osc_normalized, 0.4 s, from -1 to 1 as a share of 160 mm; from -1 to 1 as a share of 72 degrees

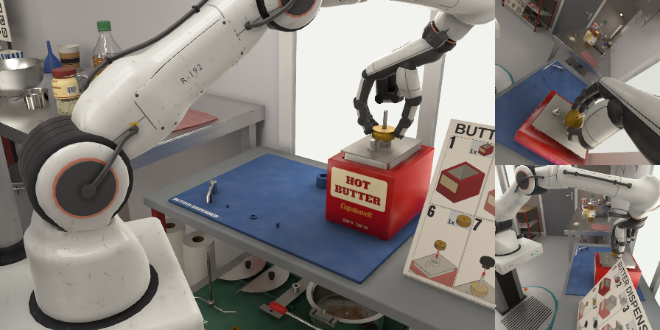R 678 220 217, 1 1 -100, -50 87 1, 40, tips 21 36 176, 34 98 178, 9 96 178, -14 57 90, -30 56 82. Base. Camera 69 -598 552, 32 86 -39, 93 -35 -3

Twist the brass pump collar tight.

[0.003, -0.007, -0.002, -0.002, -0.003, -0.236, 0.65, 0.003, -0.008, 0.000, 0.000, -0.007, -0.007, -0.006, -0.007, -0.005, 0.000, 0.006, -0.036, -0.004, 0.009, -0.026, 0.000, 0.000, 0.000]
